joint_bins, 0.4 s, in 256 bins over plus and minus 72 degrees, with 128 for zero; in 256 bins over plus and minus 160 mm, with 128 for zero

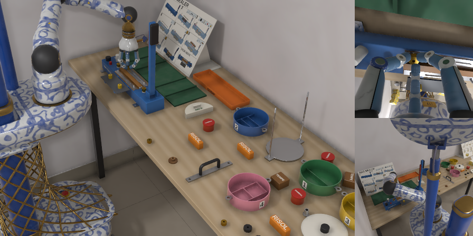R joints -66 63 -72 106 64 72 82, 472 142 73, -9 0 -100, -36 -93 3, 13, tips 0 -15 146, 13 7 146, -10 10 146. Torso joints 529. Base. Camera -401 -1761 1245, 42 70 -58, 86 -52 0

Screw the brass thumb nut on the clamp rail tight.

128 128 128 128 128 128 127 26 128 116 133 142 133 135 120 142 135 128 128 128 128
